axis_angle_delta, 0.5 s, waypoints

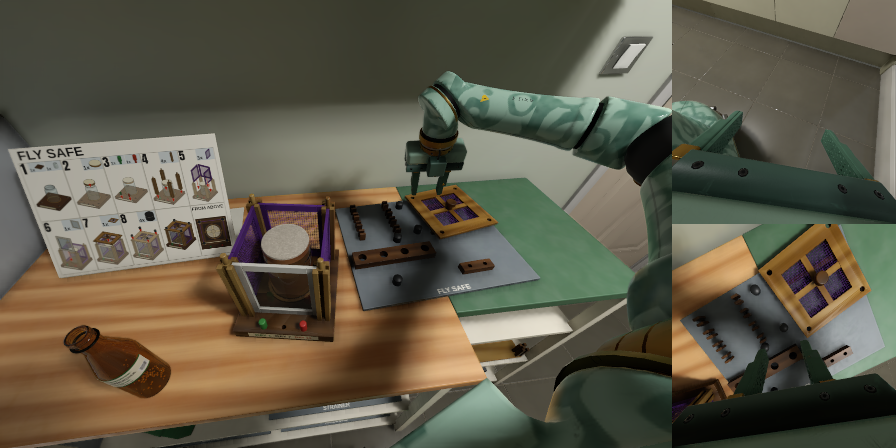R 492 -448 988, 7 -17 -98, -53 -84 11, 46. L -97 336 468, -71 -1 -71, 12 98 -13, 110. Base. Head -27 44. Camera 149 -37 1350, 64 -32 -70, -45 -89 0

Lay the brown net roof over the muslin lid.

right position: 2.3 -14.5 -7.7; rotation: -0.03 -0.25 -0.97 35.5
left position: 0.0 0.0 0.0
base: 0.0 0.0 0.0
